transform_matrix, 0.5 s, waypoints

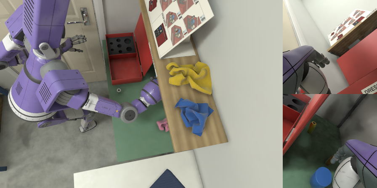R 609 -260 85, 0 1 -100, 67 74 1, 51, tips 15 2 124, 15 92 125, 6 44 74, -10 41 66. L 285 200 102, 90 -22 -38, -36 9 -93, 96, tips 15 12 123, 21 -106 124, 4 -106 125, -13 -107 122. Base. Camera 122 -566 1113, 28 24 -93, 82 -56 11
right matrix: -0.743 0.669 0.004 0.609 0.669 0.743 0.010 -0.260 0.004 0.010 -1.000 0.085; gripper: 0.051; thumb: 0.015 0.002 0.124; index: 0.015 0.092 0.125; middle: 0.006 0.044 0.074; ring: -0.010 0.041 0.066
left matrix: -0.237 -0.364 0.901 0.285 -0.971 0.092 -0.219 0.200 -0.004 -0.927 -0.375 0.102; gripper: 0.096; thumb: 0.015 0.012 0.123; index: 0.021 -0.106 0.124; middle: 0.004 -0.106 0.125; ring: -0.013 -0.107 0.122
base: 0.000 0.000 0.000

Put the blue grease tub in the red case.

right matrix: -0.737 0.676 0.003 0.626 0.676 0.737 -0.003 -0.252 -0.004 0.000 -1.000 0.083; middle: 0.007 0.044 0.074
left matrix: -0.239 -0.363 0.901 0.285 -0.971 0.093 -0.220 0.200 -0.004 -0.927 -0.375 0.102
